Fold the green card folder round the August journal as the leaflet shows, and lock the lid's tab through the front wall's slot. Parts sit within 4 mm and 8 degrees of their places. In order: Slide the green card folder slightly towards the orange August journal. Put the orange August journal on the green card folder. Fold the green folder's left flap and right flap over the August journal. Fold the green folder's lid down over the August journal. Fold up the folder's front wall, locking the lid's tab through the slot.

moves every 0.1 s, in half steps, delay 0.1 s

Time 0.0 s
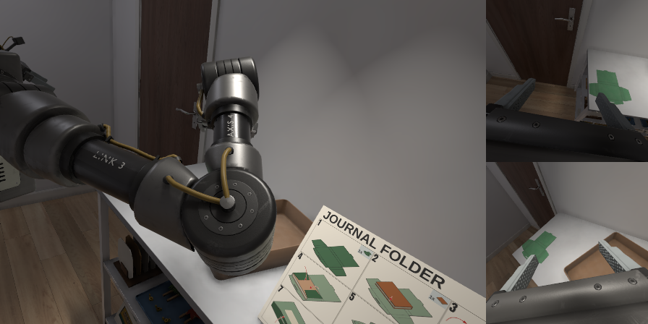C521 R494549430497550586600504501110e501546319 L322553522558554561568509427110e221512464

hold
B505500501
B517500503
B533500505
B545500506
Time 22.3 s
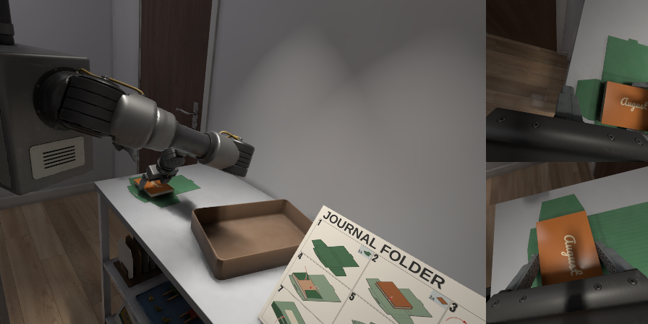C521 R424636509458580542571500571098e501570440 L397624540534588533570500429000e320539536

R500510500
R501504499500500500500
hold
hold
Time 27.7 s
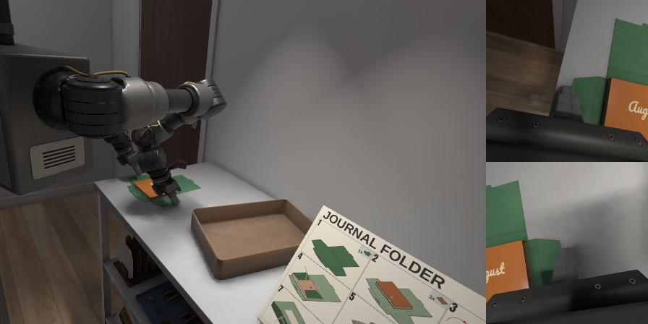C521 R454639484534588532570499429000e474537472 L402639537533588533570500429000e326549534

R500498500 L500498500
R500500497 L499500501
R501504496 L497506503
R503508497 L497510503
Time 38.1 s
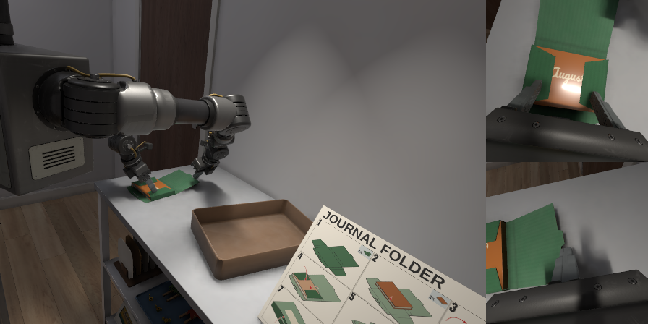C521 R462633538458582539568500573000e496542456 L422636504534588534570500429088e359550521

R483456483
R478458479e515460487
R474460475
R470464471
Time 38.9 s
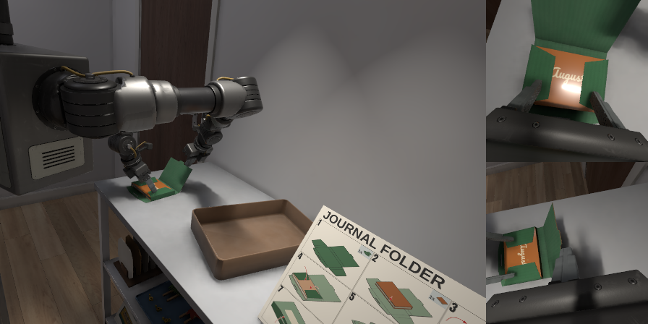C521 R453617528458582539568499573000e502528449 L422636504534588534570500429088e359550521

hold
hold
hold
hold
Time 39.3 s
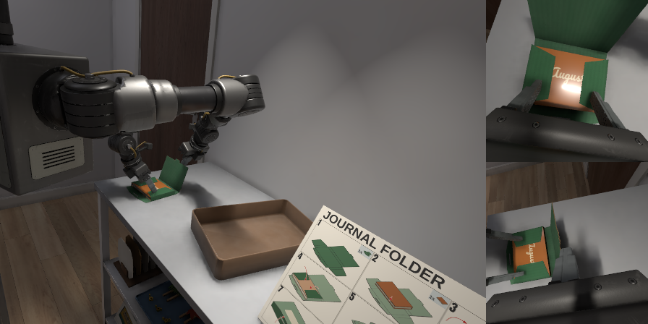C521 R450615525458582539568500573000e502527448 L422636504534588534570500429088e359550521

hold
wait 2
R484496485 L503510500499500501513
R468492467 L504510499
R460492456
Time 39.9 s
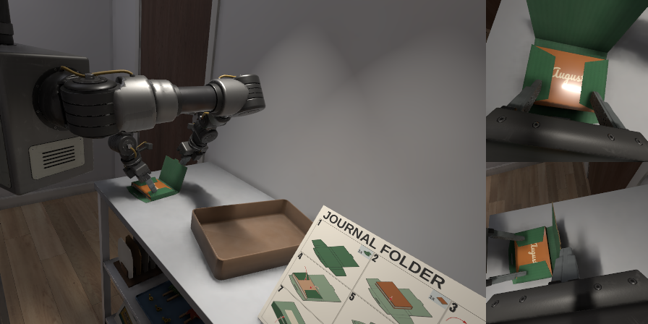C521 R448615523458582539568500573000e503527448 L422636504533588533570500429088e359550521

R462498455 L504510499
R470508460
R480518464
R504540476e507522493
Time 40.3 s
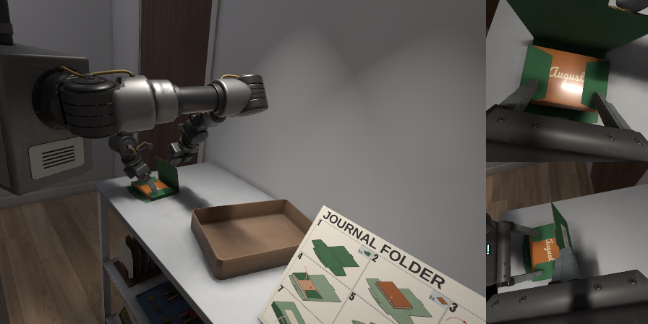C521 R441615514458582539568500573000e505526445 L422636504534588533570500429101e360550521

R528562491e508538491
R541582503e506552497
R540586511e500556500
R530580512e494552506
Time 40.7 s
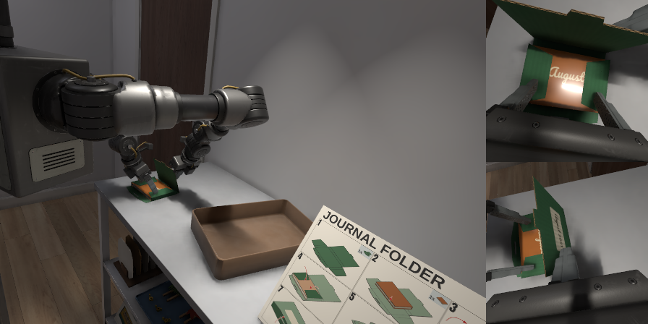C521 R446628513458582539568500573000e506534444 L422636504533588533570500429101e360551521

R516568510e494554503
R504536504e497536500
R497508497e503516494
R491490492e507500490
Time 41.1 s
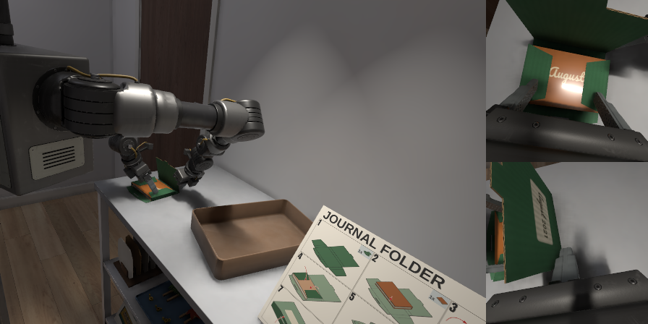C521 R449639514458582539568500573000e505544445 L422636504534588533570500429101e360550521

R487486488
R486488486 L500510503500500500500
R484490485499498501500
R484492488
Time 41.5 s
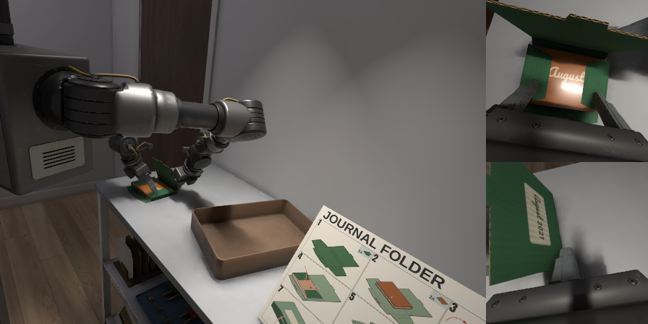C521 R448636512459582540568499573000e506543443 L422636504534588533570500429101e359550521

R486494489
R483492495
R477488498
R470484499
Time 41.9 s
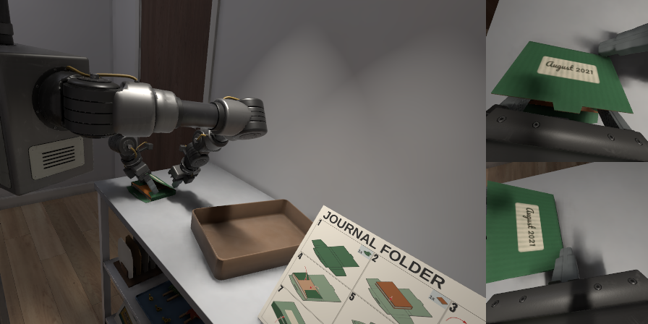C521 R445634510458582539568500574000e507542443 L422636504534588533570500429101e359550521

R466482501
R463482501
R466484501
R479490499
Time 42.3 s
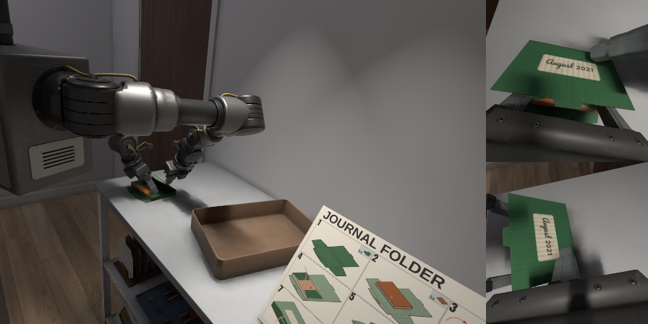C521 R438630510458582539568500574000e505540445 L422636504534588533570500429101e359550521

hold
hold
hold
L499498504500494500500e508488497
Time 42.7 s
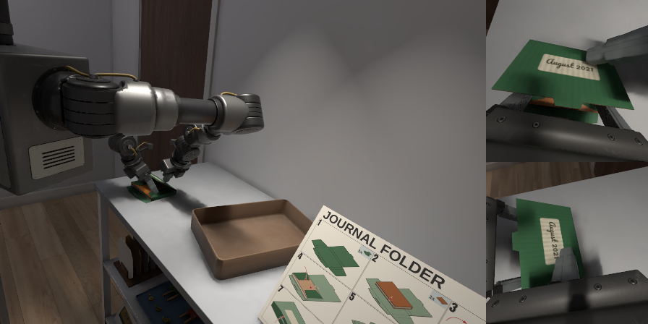C521 R436629510458582539568500574000e504539446 L422636504534588533570500429101e359550521

L496488504500490500500e515472495
L494478503e514462497
R499500499 L493476496e510464498
L481480479e513468496
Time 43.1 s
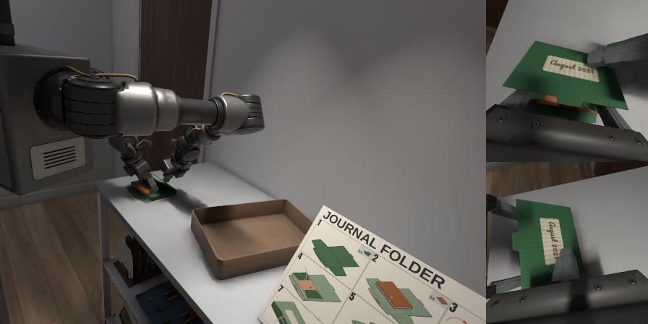C521 R436629510458582539568500574000e504539446 L422633504533588535573500432101e362546521

L467486462499502501460e520460491
R499504499 L454494450499512501460e511470494
R497508497 L452500449500522500460
R497510497 L462502461501524499500
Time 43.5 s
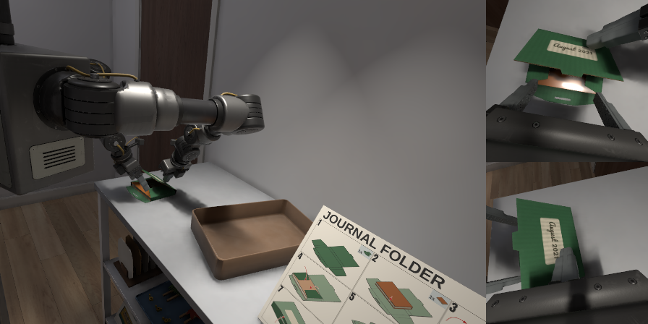C521 R436629510458582539568500574000e504539446 L414630496534588533569500428095e364539519

R497508497 L474502475503522497460
R499506499 L483502483503522497460
R497508497 L486502483503522497460
R497512497 L491502489501528499460
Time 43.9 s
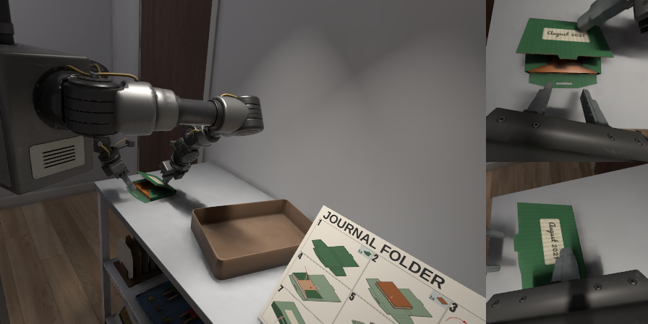C521 R436631509458582539568500574000e504541446 L409631491541587528556500417045e361540521

R497514497 L497502494500534500463
R497514497 L501504499499540499500
R499512499 L501504499499540499500
R500508500 L501506499500540500500
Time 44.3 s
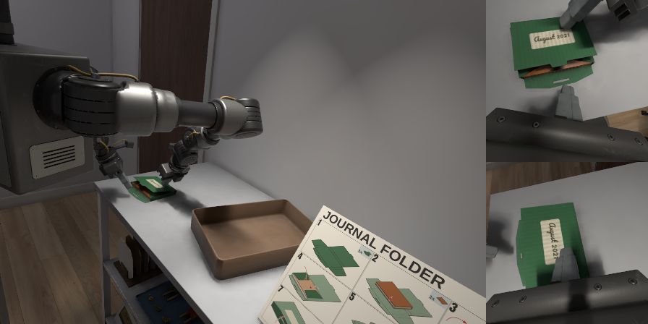C521 R435633509458582539568500574000e504542446 L409631489547587517534500406000e350544527

R500508500 L501506496500542500500
R500514500 L501508496499542499500
R500518500 L500508497499540499500e451510514
R500518500 L500512500499540499500
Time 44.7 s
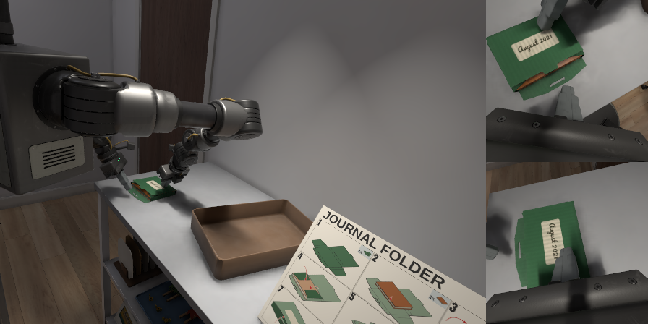C521 R435634509458582539568500574000e504544446 L409633489550587503506500400000e337549532

L501512499500542500500
L500514500500542500500
L500514500500540500500
L501516501500540500500
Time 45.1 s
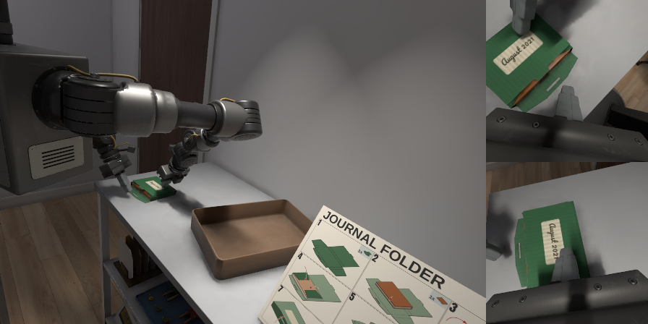C521 R435635509457581539568500574000e504544446 L409635488549587489476500403000e331550533

L503516503500540500500
L501516501499540499500
L500516500497540500500
L500514500499540501500
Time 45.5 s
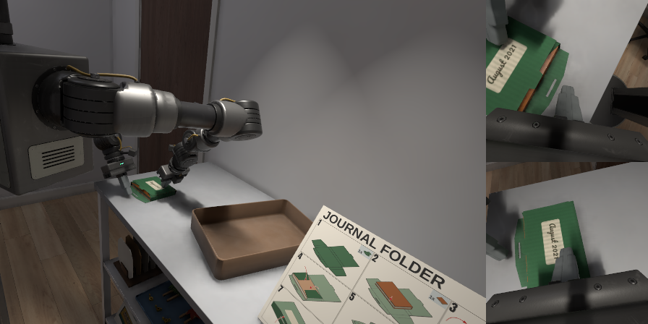C521 R435635509457581539568500574000e504544446 L409638488544586475450501414000e330551533

L500510500500538500500
L500506500500524500500
hold
hold
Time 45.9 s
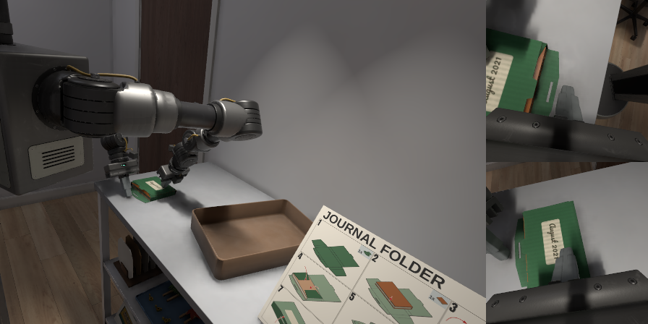C521 R435635509457581539568500574000e504544446 L408640487537586466432500427000e332550533

L506504508
L509502514500500500500
L512502517
L512502514
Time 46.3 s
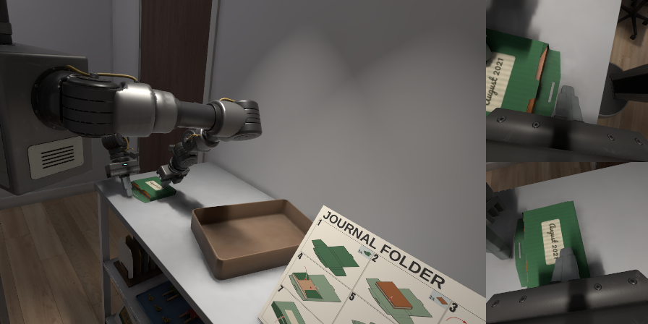C521 R435635509457581539568500574000e504544446 L409640489537586466432501427000e333550532

L507502507
L506502506
L506500506
L506498506
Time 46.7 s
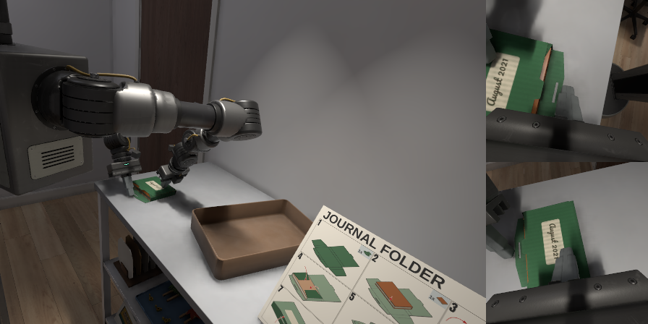C521 R435635509457582539568500574000e504544446 L410640489537586465431500427000e334549532

L506496506
L506494506
L507492507
L506492506
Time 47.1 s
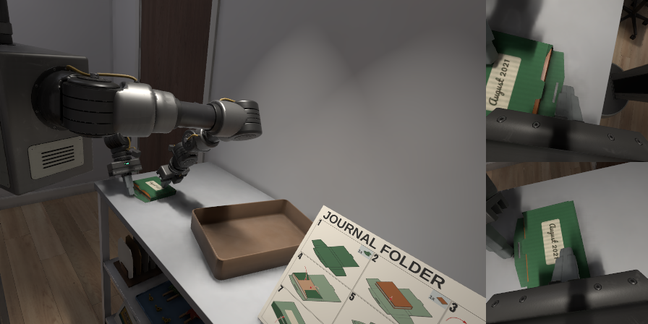C521 R435635509457582539568500574000e504544446 L410639489536586465431500427000e334549532

L501496501
L499502499
L499508499500500500500
L499512499
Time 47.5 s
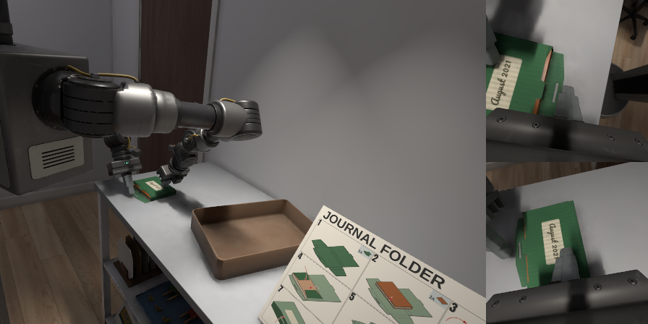C521 R435635509457581539568500574000e504544446 L410638489537586466432500427000e333548533

L501510501
R500516500 L503504506e506494500
R497516497 L504500507
R491516492 L504500507
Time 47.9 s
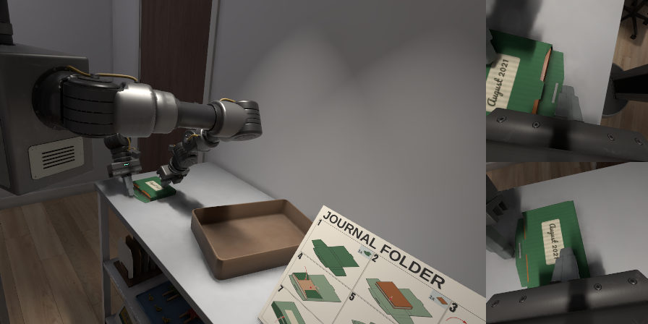C521 R435635509457581539568500574000e504544446 L410640489536587466431500427000e334549532

R488516489 L504498507
R486516486 L504496507
R488516486 L506494508
L506492508
